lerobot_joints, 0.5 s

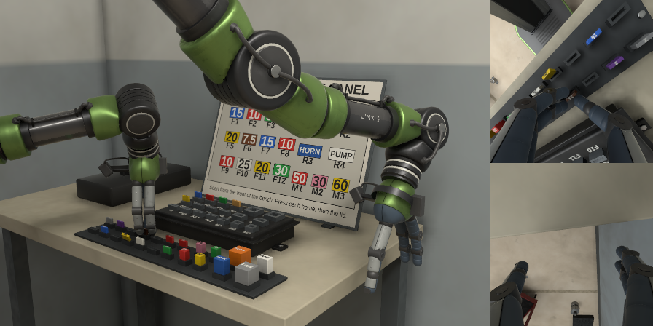R joints 18 38 40 -12 -116 -19, 569 -399 5, 0 0 -100, 100 0 0, 126, tips 0 -75 146, 12 74 147, -12 74 147. L joints -37 -3 103 -33 -93 -103, 406 34 30, -9 -8 -99, 71 69 -12, 7, tips 0 13 145, 12 -12 146, -12 -12 146. Torso joints 753. Base. Camera -225 -773 376, 73 64 -22, 66 -75 -1
{"right_j1.pos": 17.7, "right_j2.pos": 37.6, "right_j3.pos": 39.9, "right_j4.pos": -12.5, "right_j5.pos": -115.6, "right_j6.pos": -19.2, "right_grip.pos": 100, "right_thumb_x.pos": 0.0, "right_thumb_y.pos": -74.8, "right_thumb_z.pos": 145.6, "right_index_x.pos": 11.5, "right_index_y.pos": 73.6, "right_index_z.pos": 146.7, "right_middle_x.pos": -11.5, "right_middle_y.pos": 73.6, "right_middle_z.pos": 146.7, "left_j1.pos": -36.6, "left_j2.pos": -2.7, "left_j3.pos": 102.8, "left_j4.pos": -32.9, "left_j5.pos": -93.5, "left_j6.pos": -103.3, "left_grip.pos": 6, "left_thumb_x.pos": 0.0, "left_thumb_y.pos": 12.5, "left_thumb_z.pos": 145.1, "left_index_x.pos": 11.5, "left_index_y.pos": -11.7, "left_index_z.pos": 146.4, "left_middle_x.pos": -11.5, "left_middle_y.pos": -11.7, "left_middle_z.pos": 146.3, "t1.pos": 752.5, "forward.pos": 0.0, "left.pos": 0.0, "turn_left.pos": 0.0}

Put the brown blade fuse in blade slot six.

{"right_j1.pos": 17.7, "right_j2.pos": 37.6, "right_j3.pos": 39.9, "right_j4.pos": -12.5, "right_j5.pos": -115.6, "right_j6.pos": -19.2, "right_grip.pos": 100, "right_thumb_x.pos": 0.0, "right_thumb_y.pos": -74.8, "right_thumb_z.pos": 145.6, "right_index_x.pos": 11.5, "right_index_y.pos": 73.6, "right_index_z.pos": 146.8, "right_middle_x.pos": -11.5, "right_middle_y.pos": 73.6, "right_middle_z.pos": 146.8, "left_j1.pos": -36.7, "left_j2.pos": -2.7, "left_j3.pos": 102.9, "left_j4.pos": -32.9, "left_j5.pos": -93.5, "left_j6.pos": -103.2, "left_grip.pos": 0, "left_thumb_x.pos": 0.0, "left_thumb_y.pos": 6.0, "left_thumb_z.pos": 145.1, "left_index_x.pos": 11.5, "left_index_y.pos": -5.4, "left_index_z.pos": 146.5, "left_middle_x.pos": -11.5, "left_middle_y.pos": -4.5, "left_middle_z.pos": 146.4, "t1.pos": 752.6, "forward.pos": 0.1, "left.pos": 0.0, "turn_left.pos": 0.0}
